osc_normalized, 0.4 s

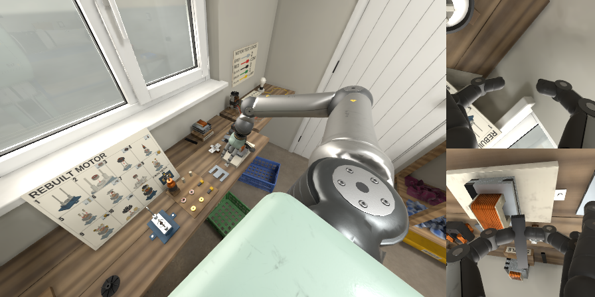R 487 -482 101, 31 -16 -94, -12 97 -21, 10, tips 0 -16 128, 23 86 142, 0 12 130, -23 79 145. L 495 424 259, 59 26 -77, 43 70 57, 39, tips 0 29 129, 23 -102 130, 0 -27 131, -23 -103 129. Base. Head -42 46. Camera 113 -54 682, 51 -47 -72, -67 -74 0

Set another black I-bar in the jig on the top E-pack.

[-0.301, -0.125, -0.126, 0.237, 0.435, 0.011, 1.00, 0.000, 0.000, 0.000, 0.000, 0.000, 0.000, 0.000, 0.000, 0.000, 0.000, 0.000, 0.000, 0.002, -0.003, 0.000, 0.000, 0.000, 0.000, 0.39, 0.000, 0.000, 0.000, 0.000, 0.000, 0.000, 0.000, 0.000, 0.000, 0.000, 0.000, 0.000, 0.000, 0.000, 0.000, 0.000, 0.000]
